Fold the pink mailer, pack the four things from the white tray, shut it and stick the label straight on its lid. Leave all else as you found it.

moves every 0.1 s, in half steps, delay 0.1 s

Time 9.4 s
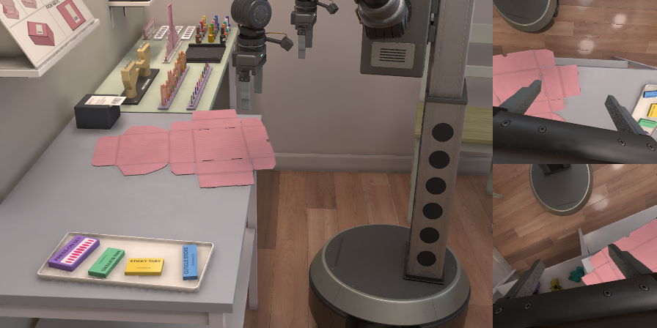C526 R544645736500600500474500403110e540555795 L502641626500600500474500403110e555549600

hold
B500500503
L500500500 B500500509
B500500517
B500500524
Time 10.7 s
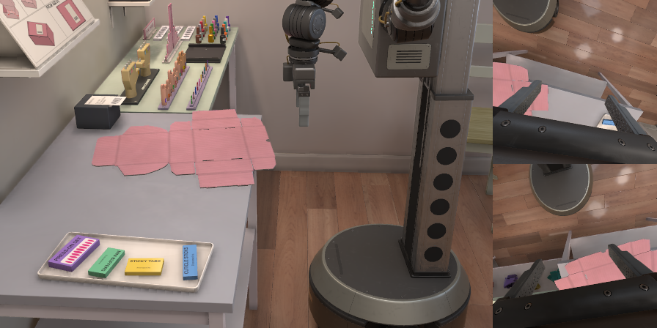C526 R545644711500600500506500400110e524555766 L541641593500600500506500400110e599549585

B500500575
B500500578
B500500580
B500500583
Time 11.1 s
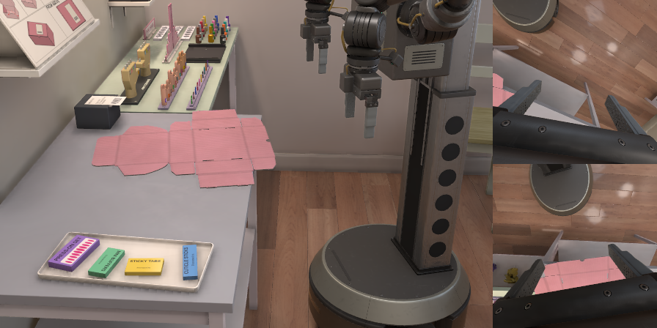C526 R550644696500600500526500403110e518555742 L570642579500600500526500403110e633550583

B500500584
L501498502 B500500585
B500500585
B500500584
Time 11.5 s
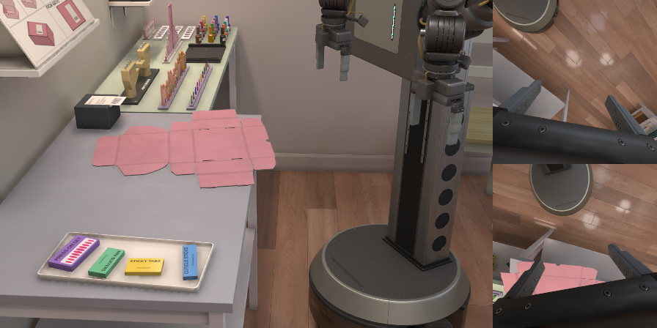C526 R561644679500600500549500413110e518555715 L609641571500600500549500413110e669550590

B500500582
B500500580
B500500577
B500500574
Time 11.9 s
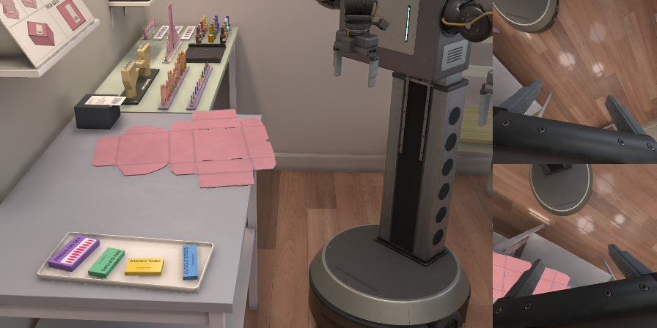C526 R575644665500600500569500428110e524555690 L648641572500600500569500428110e701550605

B500500570
B500500565
B500500560
B500500555
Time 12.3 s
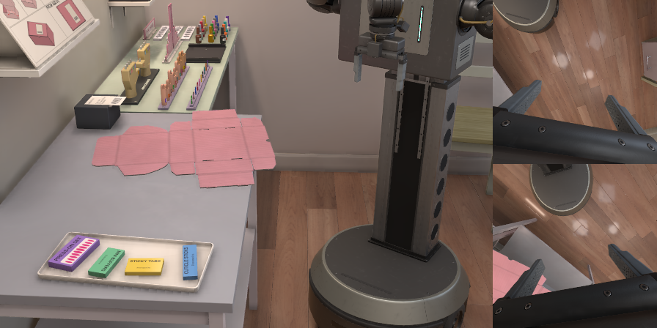C526 R589644657500600500582500443110e534555671 L680641580500600500582500443110e724550623

B500500549
R498500501 L497500500 B500500543
B500500537
B500500529
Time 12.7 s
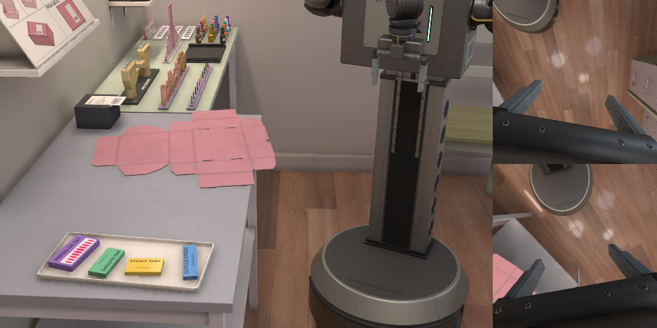C526 R600644653500600500590500456110e542555660 L700642590500600500590500456110e737550638

B500500521
L497498500 B500500514
B500500507
B503500502
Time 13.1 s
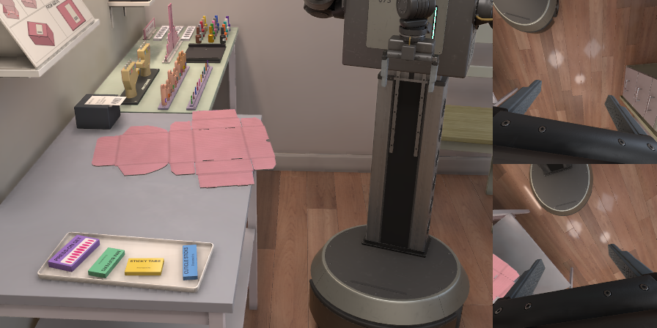C526 R604644651500600500592500461110e545555656 L708641595500600500592500461110e741549643

L497500500 B511500500
R497500500 B521500499
B531500499
B541500500
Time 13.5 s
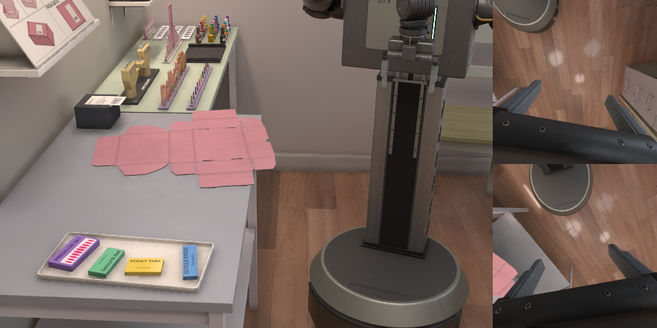C526 R602644647500600500592500461110e542555649 L705641590500600499592500461110e738549635

B549500500
B555500500
B560500500
B564500500
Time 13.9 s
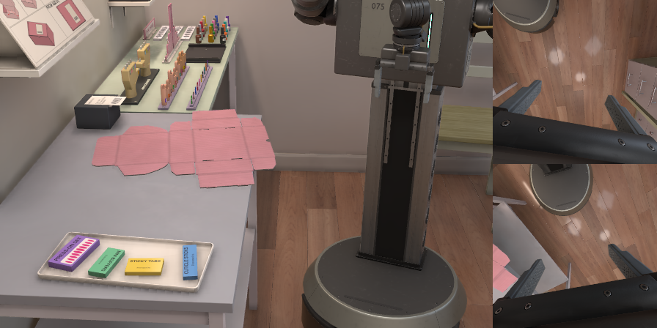C526 R593644626500600500592500461110e533555627 L697641569500600500592500461110e729549614

B568500500
B569500501
B568500501
B566500500
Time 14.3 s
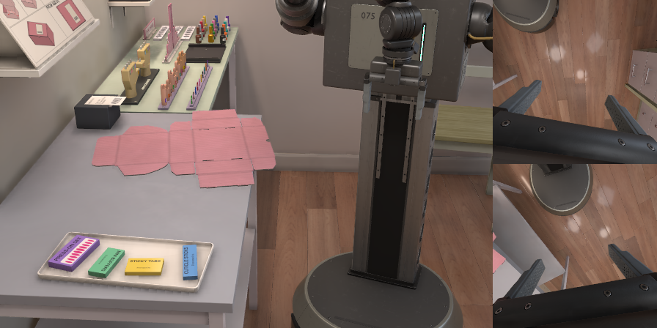C526 R582644598500600500592500461110e521555600 L685642542500600500592500461110e717549587

B563500500
B557500500
B550500500
B544500500
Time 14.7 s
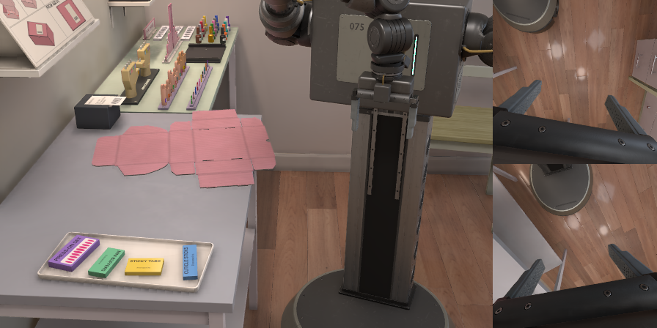C526 R570645572500600500592500461110e512555577 L674642515500600500592500461110e707549563

B535500501
B525500500
B515500500
B506500499
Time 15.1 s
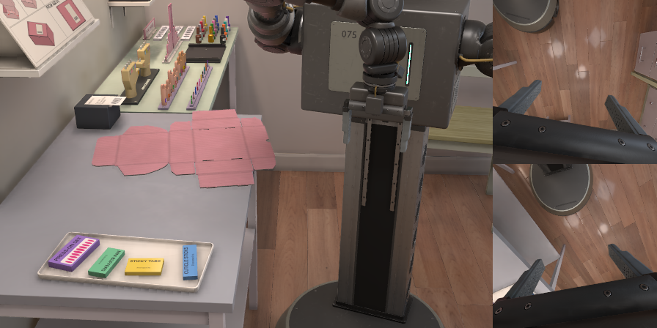C526 R566645561500600500592500461110e507555566 L670642504500600500592500461110e703549553

B501500496
B500500488
B500500479
R496502498 B500500471
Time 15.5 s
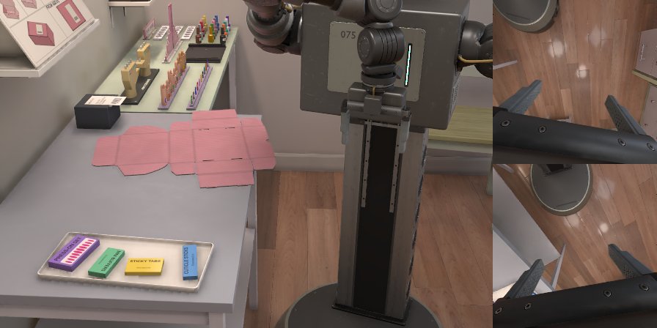C526 R565644562500600500591500459110e505555568 L667641503500600500591500459110e700549549

L495500496 B500500464
B500500457
B500500450
B500500444
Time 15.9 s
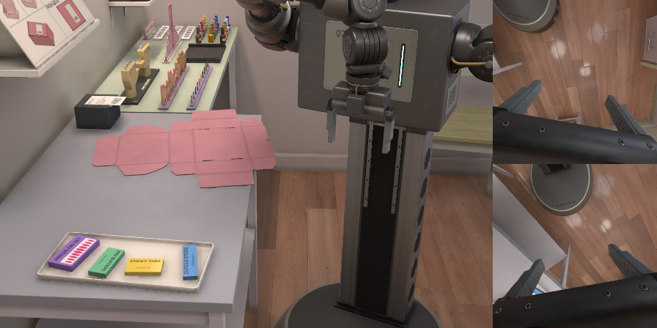C526 R554644565500600500585500447110e496555579 L647641492500600500585500447110e687549535

R497500500 B500500439
L497500500 B500500432
B500500429
B500500424
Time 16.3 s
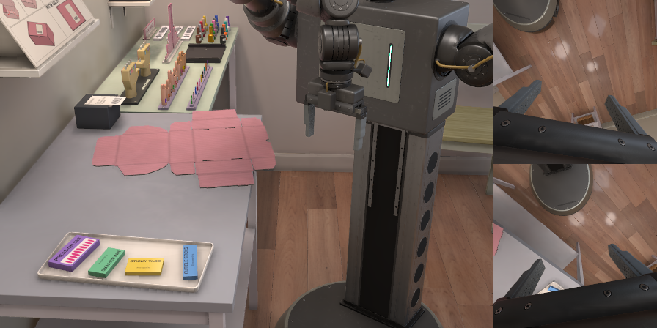C526 R542645571500600500575500433110e486555597 L621642483500600500575500433110e665549516

L500498503 B500500421
B500500418
L498498501 B500500417
B500500416
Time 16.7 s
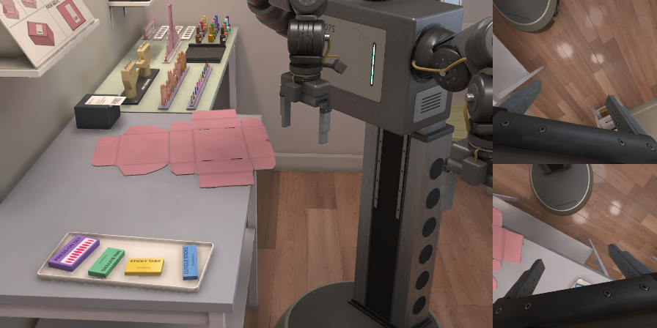C526 R525644585500600500554500416110e479555622 L578641479500600500554500416110e633549500

B500500417
B500500418
B500500419
B500500421
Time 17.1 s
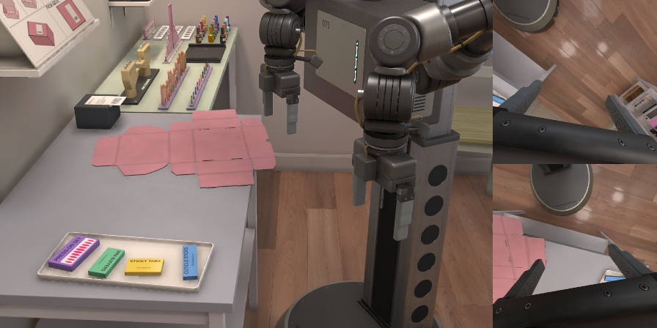C526 R515644599500600500534500406110e479555649 L544641485500600500534500406110e597549493

B500500425
B500500429
B500500432
B500500438
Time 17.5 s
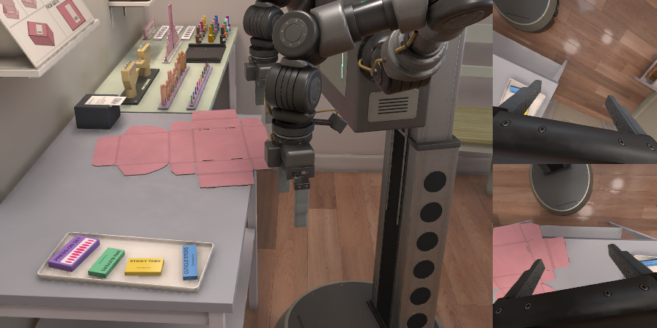C526 R508644618500600500510500400110e484555672 L507641500500600500510500400110e565549493

L503500500 B500500444
B500500451
B500500457
B500500465
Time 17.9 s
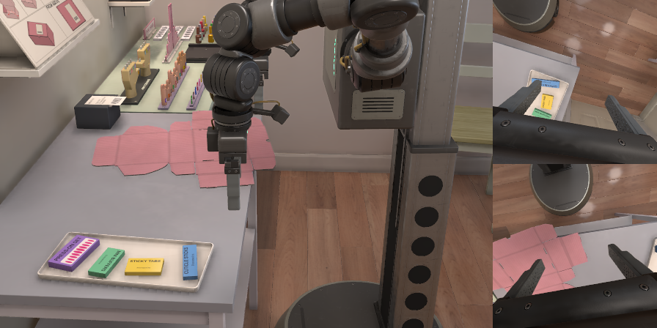C526 R506644629500600500496500400110e490555687 L489641512500600500496500400110e544549498

L502500499 B500500471
R502500499 B500500479
B500500488
L503498498
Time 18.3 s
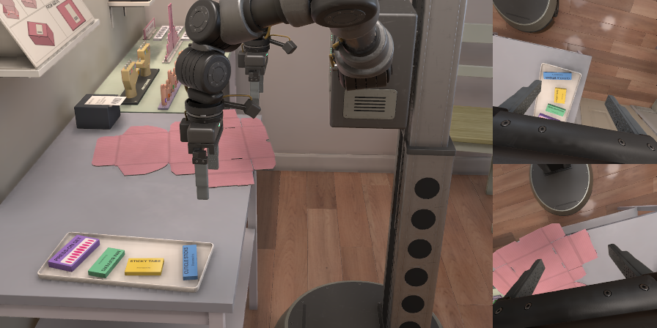C526 R505645635500600500488500401110e494555693 L480641519500600500488500401110e535549501

hold
L502500499
hold
L498500501
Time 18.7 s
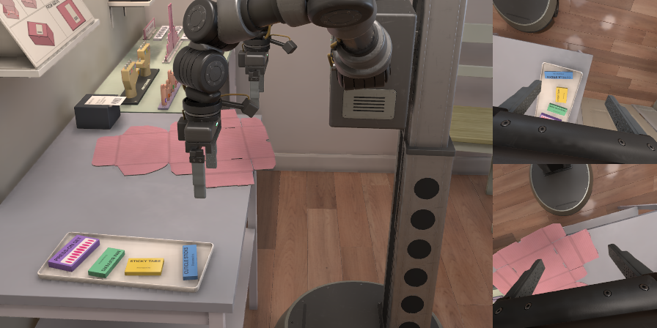C526 R506645635500600500488500401110e494555693 L480641519500600500488500401110e535549501

hold
hold
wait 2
L503502498
L507504495503502500500
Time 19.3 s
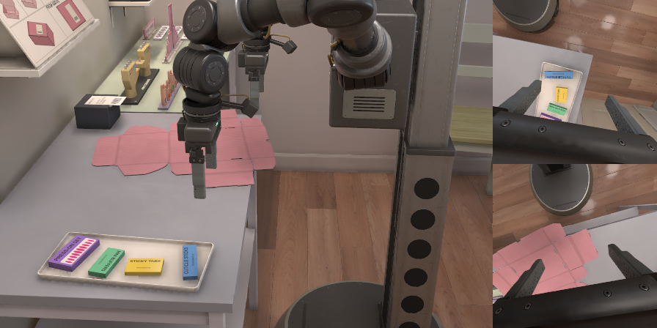C526 R506645635500600500488500401110e494555693 L480641519500600500488500401110e535550500

L509506491504506502500
L514510488504506502500
L517514486506508501500
L520520486507512503500
